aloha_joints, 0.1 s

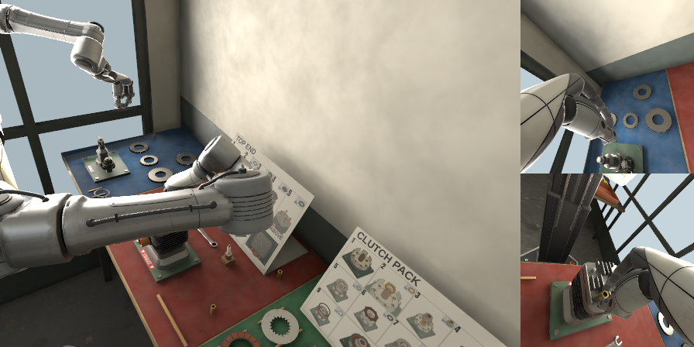R joints 88 42 -99 89 -43 65 81, 491 -23 1042, -1 -1 -100, -80 60 0, 2, tips 16 38 134, 17 64 136, 7 48 68, -11 47 60. L joints 88 105 -85 122 -110 69 -107, 504 439 1169, 0 0 -100, -87 -50 0, 0, tips 19 -45 122, 19 -58 124, 7 -47 74, -11 -45 65. Torso joints 822. Base. Camera 155 -748 1757, 53 62 -58, 80 -59 11
[1.538, 1.827, -1.479, 2.127, -1.915, 1.202, -1.867, 0.00, 0.019, -0.045, 0.122, 0.019, -0.058, 0.124, 0.007, -0.047, 0.074, -0.011, -0.045, 0.065, 1.531, 0.731, -1.733, 1.556, -0.749, 1.132, 1.411, 0.02, 0.016, 0.038, 0.134, 0.017, 0.064, 0.136, 0.007, 0.048, 0.068, -0.011, 0.047, 0.060, 0.822, 0.000, 0.000, 0.000]

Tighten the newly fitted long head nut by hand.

[1.537, 1.827, -1.480, 2.125, -1.915, 1.200, -1.868, 0.00, 0.019, -0.046, 0.121, 0.020, -0.055, 0.123, 0.007, -0.047, 0.074, -0.010, -0.045, 0.066, 1.543, 0.667, -1.728, 1.485, -0.765, 1.280, 1.244, 0.02, 0.017, 0.038, 0.134, 0.017, 0.063, 0.135, 0.007, 0.048, 0.068, -0.011, 0.046, 0.061, 0.822, 0.000, 0.000, 0.000]
